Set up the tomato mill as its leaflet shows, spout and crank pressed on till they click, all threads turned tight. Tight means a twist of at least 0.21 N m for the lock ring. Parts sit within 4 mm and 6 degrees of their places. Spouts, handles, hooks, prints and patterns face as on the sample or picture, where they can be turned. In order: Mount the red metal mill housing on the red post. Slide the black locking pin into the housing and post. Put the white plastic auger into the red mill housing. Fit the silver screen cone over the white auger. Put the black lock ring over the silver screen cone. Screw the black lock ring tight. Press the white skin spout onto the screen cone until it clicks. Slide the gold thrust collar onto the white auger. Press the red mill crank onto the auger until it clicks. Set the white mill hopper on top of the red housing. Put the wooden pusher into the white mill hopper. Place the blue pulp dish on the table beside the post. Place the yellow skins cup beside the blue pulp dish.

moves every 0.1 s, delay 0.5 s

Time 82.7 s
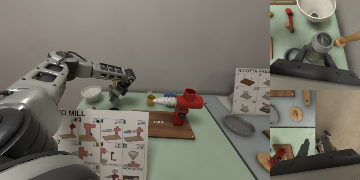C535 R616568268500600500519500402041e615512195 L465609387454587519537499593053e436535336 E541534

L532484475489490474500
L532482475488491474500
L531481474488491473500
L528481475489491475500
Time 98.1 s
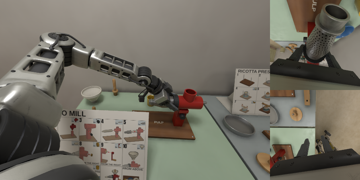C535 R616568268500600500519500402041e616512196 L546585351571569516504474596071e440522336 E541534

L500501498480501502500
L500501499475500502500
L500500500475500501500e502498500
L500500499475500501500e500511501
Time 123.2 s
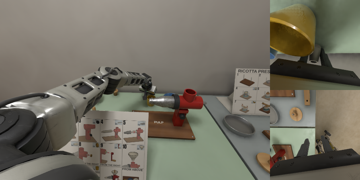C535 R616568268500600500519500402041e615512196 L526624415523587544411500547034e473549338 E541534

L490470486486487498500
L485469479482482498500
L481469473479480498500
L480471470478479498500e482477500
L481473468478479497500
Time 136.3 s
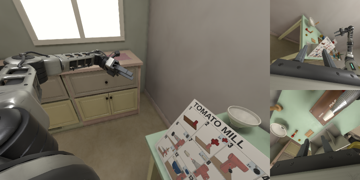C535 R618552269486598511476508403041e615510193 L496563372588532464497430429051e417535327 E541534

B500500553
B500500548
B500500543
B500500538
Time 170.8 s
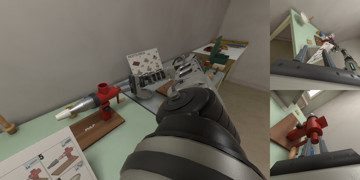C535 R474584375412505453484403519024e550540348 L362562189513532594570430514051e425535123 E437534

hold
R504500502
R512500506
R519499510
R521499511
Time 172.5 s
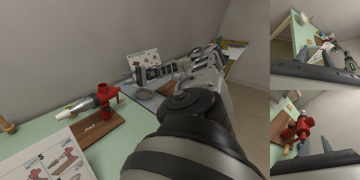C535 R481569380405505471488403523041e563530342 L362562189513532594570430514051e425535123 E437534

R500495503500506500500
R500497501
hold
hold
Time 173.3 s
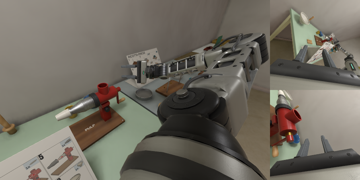C535 R480560383401504512499403525041e576521330 L362562189513532594570430514051e425535123 E437534

R501500500 L500500501 B500500468
B500500460
R501500500 L500500501 B500500452
B500500445
B500500438
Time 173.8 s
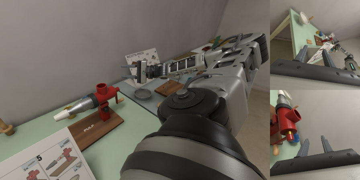C535 R480560383401504512499403525041e576521330 L362562189513532594570430514051e425535123 E437534

L500500501 B500500432
R501500500 B500500428
B500500425
B500500422
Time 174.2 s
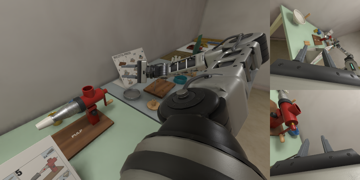C535 R481560383401504512499403525041e576521329 L362562189513532594570430514051e425535123 E437534

B500500421
B500500421
B500500422
B500500423
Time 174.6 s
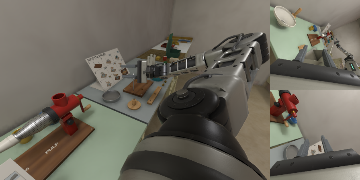C535 R481560383401504512499403525041e576521329 L362562190514532594570430514051e425535123 E437534

B500500427
B500500431
B500500436
B500500442
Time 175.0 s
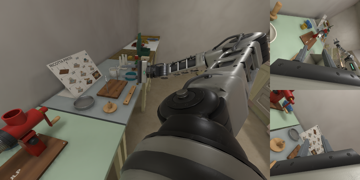C535 R481560383401504512499403525041e576521329 L362562189514532594570430514051e425535123 E437534

R499500500 B500500450
L500500499 B500500457
R499500500 B500500465
B500500474
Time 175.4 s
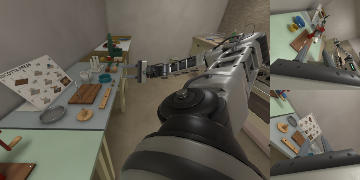C535 R481560383401504512499403525041e576521329 L362562189514532594570430514051e425535123 E437534

R499500500 L500500499 B500500484
R498500500 L500500498 B500500493
hold
hold
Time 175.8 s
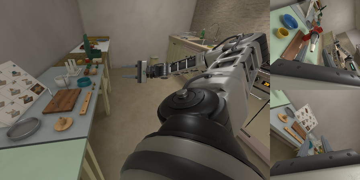C535 R481560383401504512499403525041e576521329 L362562189514532594570430514051e425535123 E437534

hold
hold
R500500500 E504500
E518500
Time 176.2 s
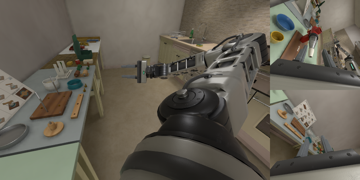C535 R480560383401504512499403525041e575521330 L362562189513532594570430514051e425535123 E437534

E542500
E571500
E599500
E624500
E644500
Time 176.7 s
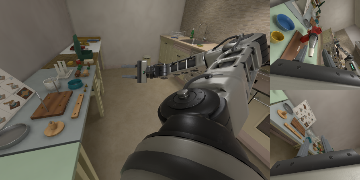C535 R482560383401504513499403525041e576521329 L362562190514532594570430514051e424535124 E438534

E658500
E665500
E665500
E658500
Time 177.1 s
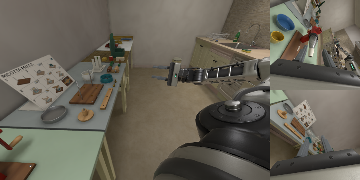C535 R532560381410504543507403524041e604521300 L357562236543532584570430491051e395535153 E456534

E645500
E625500
E600500
E570500
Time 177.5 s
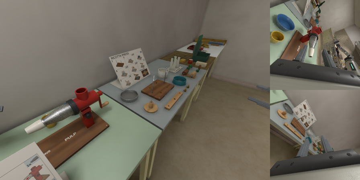C535 R622560326458504591521403514041e626521217 L395562325587532538549430448051e371535237 E495534

E540500
hold
hold
hold
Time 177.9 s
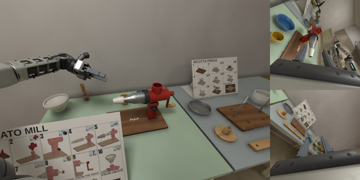C535 R657560237519504598525403499041e597521146 L471562369592532480509430430051e401535311 E531534

hold
hold
hold
L497500500503503501500
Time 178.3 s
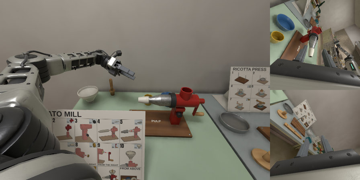C535 R656560208537504593525403495041e580521129 L498562372587532463496430429051e418535328 E542534

L494502501507508502500
L489507502512513504500
L484513504516517506500
L478518506518520507500
L473522509519521507473
L470524511520521507500
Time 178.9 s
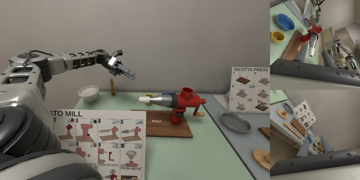C535 R656560207537504593525403495041e579521129 L498562372585534461494432427051e419535329 E542534

L470523512520522507500
L470520514520522507500
L470518517520522508500
L469516519521522508500
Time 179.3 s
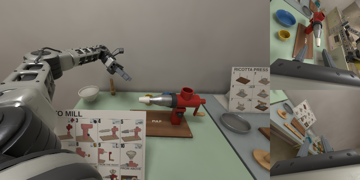C535 R656560207537504593525403495041e579521129 L489569374569553451478450416050e426534333 E542534

L469514520521522507500
L466512521520521507500
L464511522520522507500
L461511523520522507500
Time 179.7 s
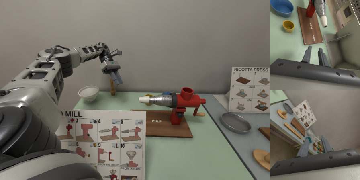C535 R656560207537504593525403495041e579521129 L476578380546574451454472416024e434533336 E542534

L459510523520521507500
L461509522519520506500
L466508519516517506500
L474509515513513505500
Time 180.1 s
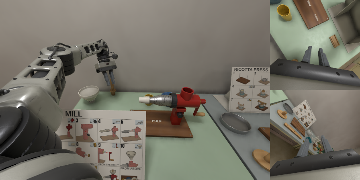C535 R656560207537504593525403495041e579521129 L459585390519593468427492432024e435531336 E542534

L481510510509509503500
L489514506505505501500e495501498
L495516503
L499511501
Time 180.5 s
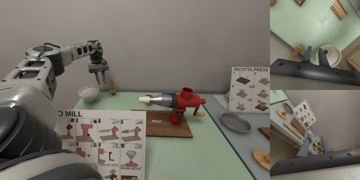C535 R656560207537504593525403495041e579521129 L444588398505599489412499453024e428531334 E542534

L499505500
L500501500
hold
hold
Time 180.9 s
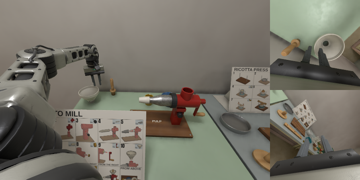C535 R656560207537504593525403495041e579521129 L437594402500600500407500464024e423532331 E542534

hold
L500509501
L501517501
L500518501
L500515500
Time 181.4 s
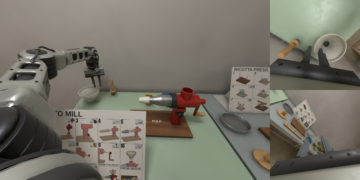C535 R656560207537504593525403495041e579521129 L436596402500600500407500464024e423532331 E542534

L500509500
L500503500
hold
L500500500500500500497
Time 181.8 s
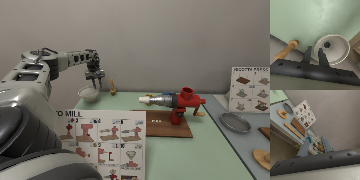C535 R656560207537504593525403495041e579521129 L437601402500600500407500464024e424533332 E542534

hold
L500500500500500500497
L500500500500500500497
L500500500500500500497
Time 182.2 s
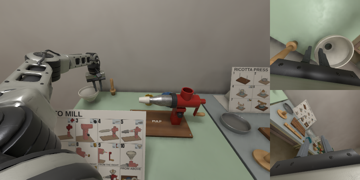C535 R656560207537504593525403495041e579521129 L436604402500600500407500464024e425535332 E542534

L500500500500500500497
L500500500500500500497
L500500500500500500497
L500500500500500500497
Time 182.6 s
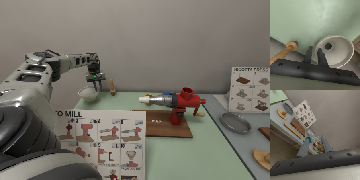C535 R656560207537504593525403495041e579521129 L436604402500600500407500464018e425535332 E542534

L500500500500500500497
hold
L500500500500500500497
hold
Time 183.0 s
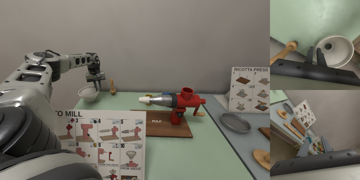C535 R656560207537504593525403495041e579521129 L437604402500600500407500464012e425535332 E542534

hold
hold
hold
L500493499500501500500
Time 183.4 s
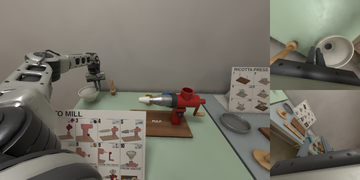C535 R656560207537504593525403495041e579521129 L436604402500600500407500464002e425535332 E542534

L501487499500504500500
L505485498500510500500
L509484496499516500500
L517482493499522500500
L525480489500527500500
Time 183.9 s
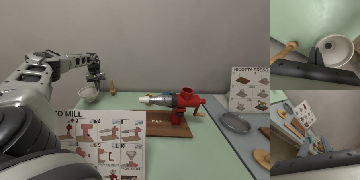C535 R656560207537504593525403495041e579521129 L436604402500600500407500464002e425535332 E542534

L532477486500528500500
L536475483500528500500
L540475481500529500500
L541475480500528500500
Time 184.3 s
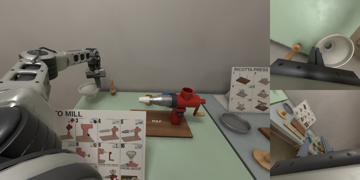C535 R656560207537504593525403495041e579521129 L439597401500600499402500482002e424533331 E542534

L542476480500527500500e508488503
L542476480499527500500
L541476479499527500500
L541478478500527500500
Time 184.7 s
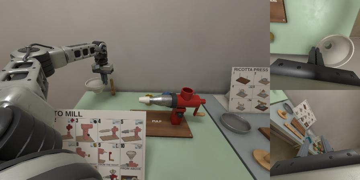C535 R656560207537504593525403495041e579521129 L454587394500600500403500525002e422531330 E542534

L541478477500527500500
L542478476499527500500
L541479476499527500500
L541479475500527499500
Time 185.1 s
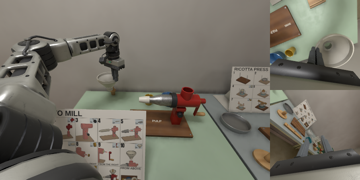C535 R656560207537504593525403495041e579521129 L473575386500600500422500563002e425526331 E542534

L541479475500526499500
L540480474500526500500e527485504
L540481474500526500500e527484502
L540481474500526500500
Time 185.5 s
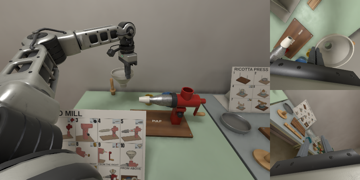C535 R656560207537504593525403495041e579521129 L491566375499600500455500589002e432521334 E542534

L540481473500525500500
L541481473500525500500
L541482473499526499500
L539483474499526499500
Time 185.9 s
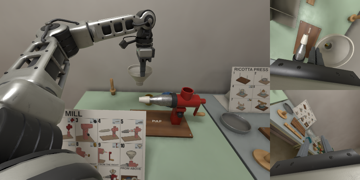C535 R656560207537504593525403495041e579521129 L509557364500600500494500600002e443516336 E542534

L535485476500524500500
L530488479501522500500
L522493485500519499500
L514497491500514499500
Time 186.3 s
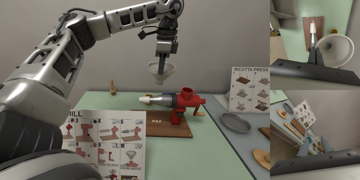C535 R656560207537504593525403495041e579521129 L528549353499600500533500594002e457510337 E542534

L508501495500508500500
L505504496e504498498
L503504498
L502502499500500499500
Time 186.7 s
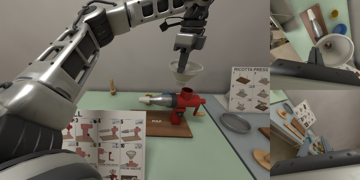C535 R656560207537504593525403495041e579521129 L542543343500600500565500576002e472507334 E542534

hold
hold
hold
L501504499
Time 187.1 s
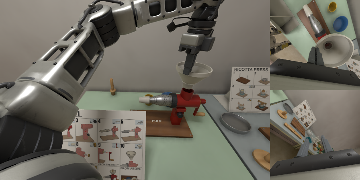C535 R656560207537504593525403495041e579521129 L546543340500600500572501569002e476506333 E542534

L502508498501500500500
L502509499501500500497
L501509500
L500511500
L499513500500500500507
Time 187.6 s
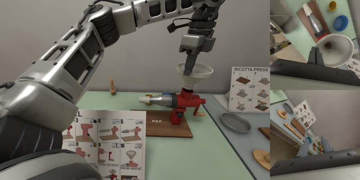C535 R656560207537504593525403495041e579521129 L546544340500600500573500569002e476506333 E542534

L500516501
L500517503
L502515504500500501507
L503515505
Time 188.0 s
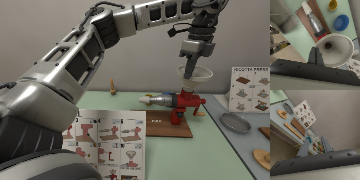C535 R656560207537504593525403495041e579521129 L547547340500600500573499569001e476508334 E542534

hold
hold
L506511507
L506511507500499500507
